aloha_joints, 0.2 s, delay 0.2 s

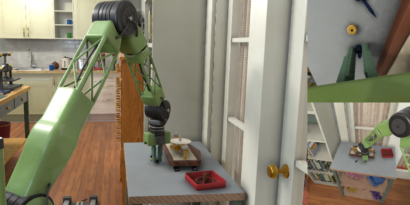R joints -11 33 115 0 33 120, 748 129 6, 0 0 -100, 94 -33 0, 16. Torso joints 535. Base. Camera -353 -889 526, 72 68 -16, 69 -72 1
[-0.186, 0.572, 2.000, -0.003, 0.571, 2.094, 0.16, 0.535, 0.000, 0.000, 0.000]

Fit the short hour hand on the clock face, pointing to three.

[-0.181, 0.511, 1.944, -0.002, 0.687, 2.107, 0.08, 0.535, 0.000, 0.000, 0.000]
